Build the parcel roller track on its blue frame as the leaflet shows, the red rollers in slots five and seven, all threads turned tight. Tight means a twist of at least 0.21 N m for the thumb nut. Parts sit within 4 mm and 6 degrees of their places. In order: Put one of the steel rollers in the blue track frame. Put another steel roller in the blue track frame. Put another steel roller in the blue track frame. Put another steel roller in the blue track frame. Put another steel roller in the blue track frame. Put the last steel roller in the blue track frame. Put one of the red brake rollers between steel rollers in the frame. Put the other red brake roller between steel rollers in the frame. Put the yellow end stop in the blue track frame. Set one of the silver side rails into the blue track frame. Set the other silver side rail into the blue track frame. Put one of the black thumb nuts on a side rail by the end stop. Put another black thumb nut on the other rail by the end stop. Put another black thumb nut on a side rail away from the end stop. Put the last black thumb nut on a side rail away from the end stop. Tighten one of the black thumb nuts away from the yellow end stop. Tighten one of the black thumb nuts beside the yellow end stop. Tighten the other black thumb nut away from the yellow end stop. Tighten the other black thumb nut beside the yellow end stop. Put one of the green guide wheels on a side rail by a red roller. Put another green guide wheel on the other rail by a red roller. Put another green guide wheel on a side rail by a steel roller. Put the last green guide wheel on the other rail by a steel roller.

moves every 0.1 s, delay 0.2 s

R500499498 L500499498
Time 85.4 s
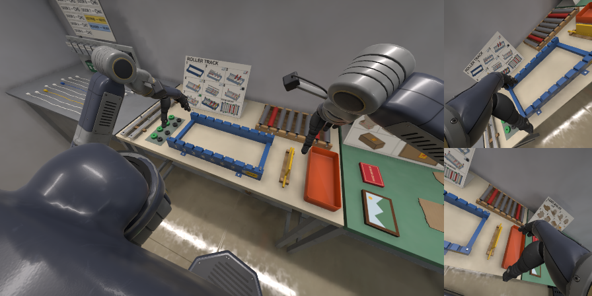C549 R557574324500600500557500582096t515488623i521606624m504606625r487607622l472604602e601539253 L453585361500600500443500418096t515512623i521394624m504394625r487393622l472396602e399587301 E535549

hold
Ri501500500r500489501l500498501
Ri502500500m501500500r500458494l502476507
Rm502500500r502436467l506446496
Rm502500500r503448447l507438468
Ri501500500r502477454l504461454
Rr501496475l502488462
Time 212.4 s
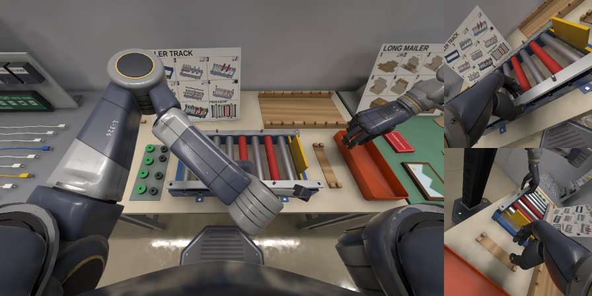C556 R602599320500600500402500482026t515526625i524567625m506568625r490541566l479540559e620555254 L511613292502600500502500400018t515470624i524437625m506436625r490457556l478459551e456542314 E500556

L499503499
L499503499
L499503499
L499503499
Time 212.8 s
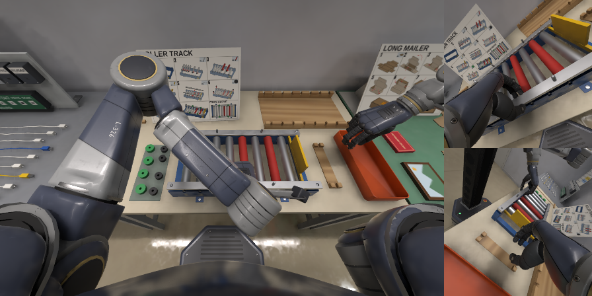C556 R602599320500600500402500483026t515526625i524567625m506568625r490541566l479540559e620555254 L511615292502600500502500400018t515470624i524437625m506436625r490457556l478459551e456543314 E500556

L499503499
L499503499
L499502499
hold
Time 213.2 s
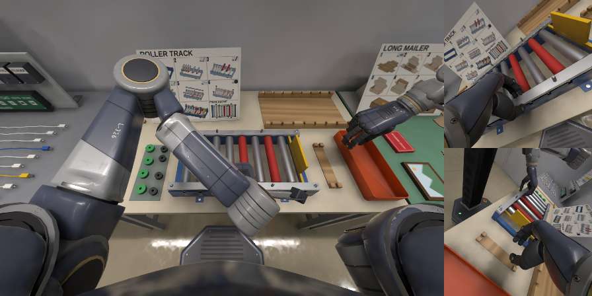C556 R602599320500600500402500482026t515526625i524567625m506568625r490541566l479540559e620555254 L511617292502600500502500400018t515470624i524437625m506436625r490457556l478459551e456545315 E500556

hold
Lt504476492m500512495
Lt502488497i499505499m500506498
Lt499500500i500499500m499500500
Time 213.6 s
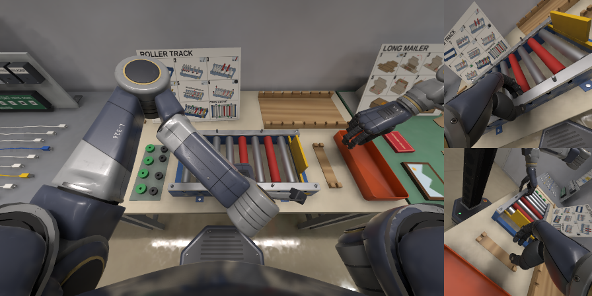C556 R602599320500600500402500483026t515526625i524567625m506568625r490541566l479540559e620555254 L511617292502600501502500400018t515470624i524437625m506437625r490457556l478459551e456545315 E500556

Lt500501500i500498500m499498500
L499498499t500502500i500497500m500497500
L499486499500500501500t500503499i500495500m500496499
L497473500t500508500i500490501m500492500r500502502l500501501e493475498
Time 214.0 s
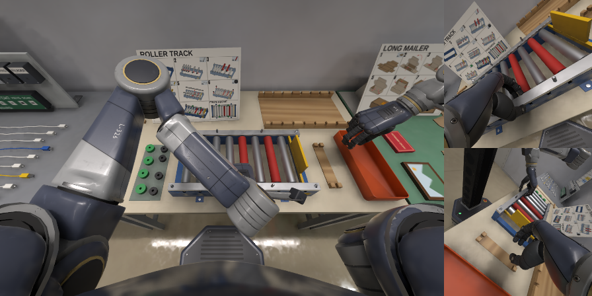C556 R602599320500600500402500482026t515526625i524567625m506568625r490541566l479540559e620555254 L511617292502600500502500400021t515473625i524437625m505435625r490457556l478459551e456545315 E500556

L489465505500503500500t500509500i500491500m500491500r500501504l500501503e477467497
L479465510500507500500i500493500r501503504l501503504e456471499
L466478518500511500500r500501506l501501506
L457493524500514500500r500501503l500500504
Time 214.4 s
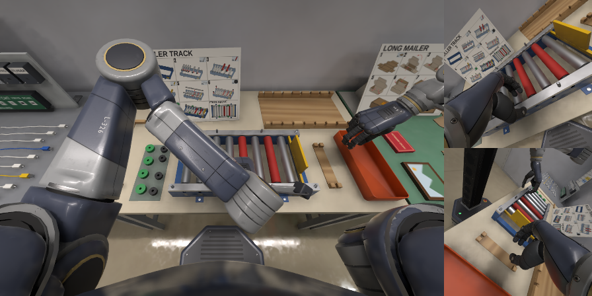C556 R602599320500600500402500482026t515526625i524567625m506568625r490541566l479540559e620555254 L509607293501600501501501400036t515479624i524428625m506428625r490459558l478459552e452536314 E500556

L454500525500515500500r500500503l500500503e410499481
L453501525500515500500r500500502l500500502e410501466
L453502525500515500500r500500502e410514454
L454502525500515500500r500500502l501500502e416534446
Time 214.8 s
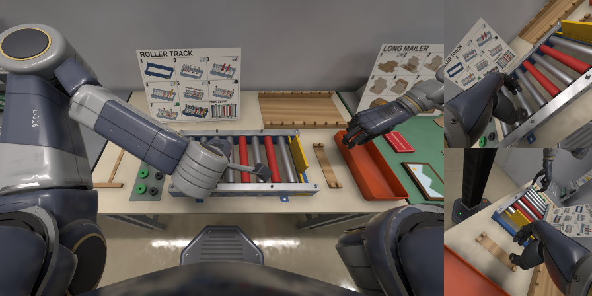C556 R602599320500600500402500483026t515526625i524567625m506568625r490541566l479540559e620555254 L492602302501600500481500402042t515482624i524425625m506425625r490460563l478461557e418532309 E500556

L453502526500515500500r500500502e430532437
L452502527501515501500e447517434
L452502526501515501500e463507438
L453502525500515500500e475506447
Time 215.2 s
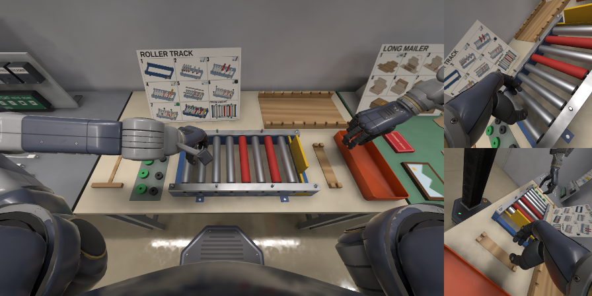C556 R602599320500600500402500483026t515526625i524567625m506568625r490541566l479540559e621555254 L473603314501600499459499409042t515482624i524425625m506425625r490460565l479461560e383542287 E500556

L454502526501515500500
L454504526501515500500
L456512524501515500500
L460521522501514501500
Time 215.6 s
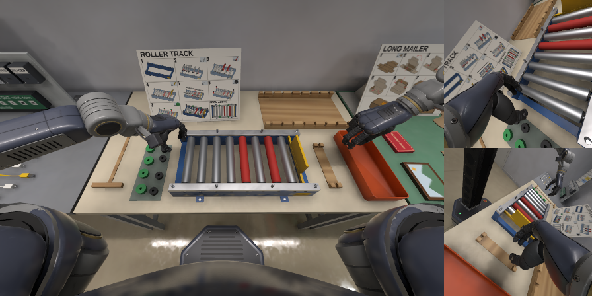C556 R602599320500600500402500483026t515526625i524567625m506568625r490541566l479540559e621555254 L452604326501600500440500420042t515482624i524425625m506425625r490460566l479461560e370546263 E500556

L471532515500510501500e500527499
L482538509500507501500e502523503
L492533504
L498525500
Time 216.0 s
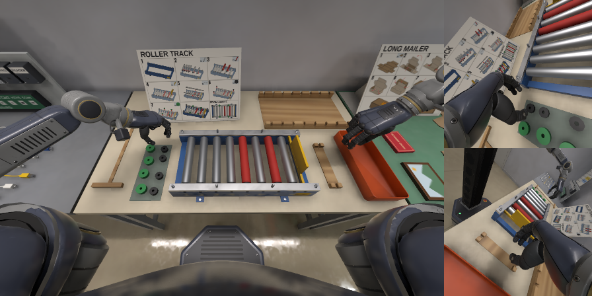C556 R602599320500600500402500483026t515526625i524567625m506568625r490541566l479540559e621555254 L435615336501600499425500434042t515482624i524425625m506425625r490460566l479461560e369560258 E500556

L499513499
hold
hold
hold
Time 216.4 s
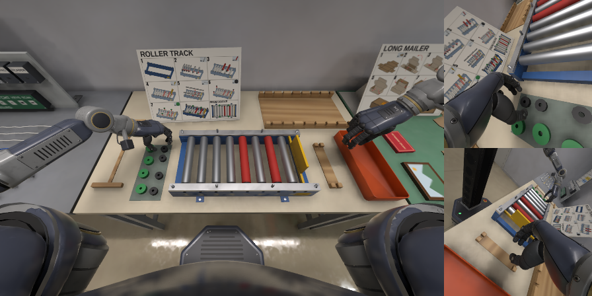C556 R602599320500600500402500482026t515526625i524567625m506568625r490541566l479540559e621555254 L434624337500600500424500435042t515482624i524425625m506425625r490460566l479461560e369564258 E500556

hold
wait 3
L500508500t500495500i500504500m501505500
L500516500
L500517499t500495500i500504500
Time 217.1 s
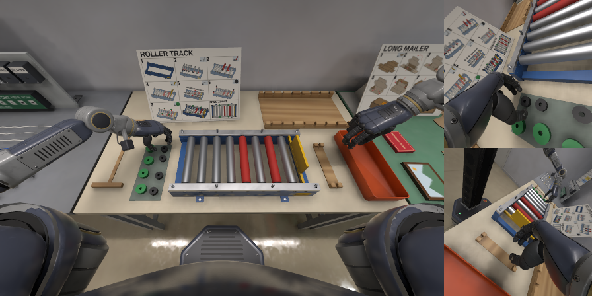C556 R602599320500600500402500483026t515526625i524567625m506568625r490541566l479540559e621555254 L433625337500600500424500435042t515482624i524425625m506425625r490460566l479461560e369564258 E500556

L499513499t500496500i500504500m500505500
L500507499t500496500i500504500m500505500
L500502499t500496500i500504500m500505500
Lt500496500i500504500m500505500
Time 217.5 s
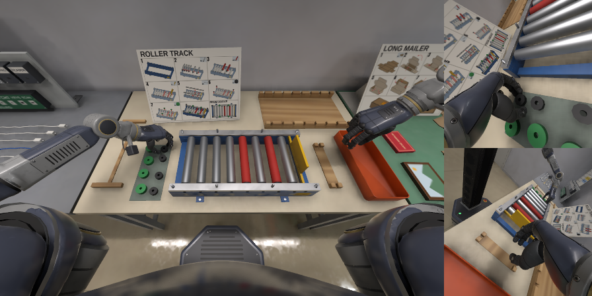C556 R602599320500600500402500483026t515526625i524567625m506568625r490541566l479540559e621555254 L434631337500600500424500435031t515476624i524430625m507431625r490460566l479461560e370568258 E500556

Lt500496500i500504500m500505500
Lt500501500i500504500m499500500
Lt500501500i500504501m500499500
Lt500498499i499500500m500502499
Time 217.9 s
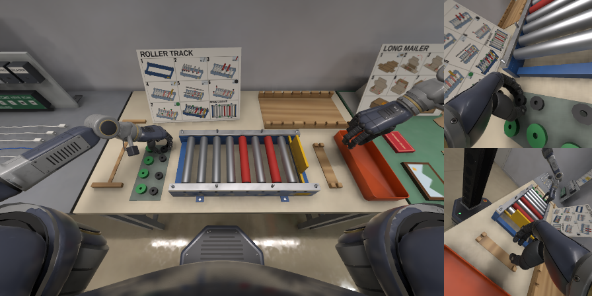C556 R602599320500600500402500482026t515526625i524567625m506568625r490541566l479540559e621555254 L434632337500600500424500435023t515473625i524435625m507435626r490460566l479461560e370569258 E500556

L500497499t501491498i499502499m500505498r500500499l500500499
L500486499t501486497i499504498m500508498r500500497l500500497e499490502
L501473500t501488497m500506498l501500497e498483503
L506462500t501488497i499505498m499507498r500500497e498479505
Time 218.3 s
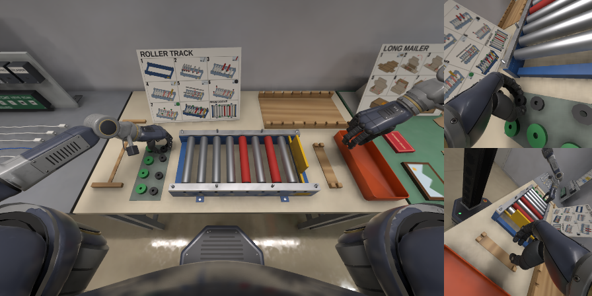C556 R602599320500600500402500483026t515526625i524567625m506568625r490541566l479540559e621555254 L434631337500600500424500435022t515473624i524436625m506436625r490460566l479461560e370569258 E500556

L514455500r500500497l501499497e500477510
L525458501t500489497e503475518
L536466502t500488497i499505499m500507497r500500497e507475528
L544477503t500487497i500506499r500500497l500500498e512479534
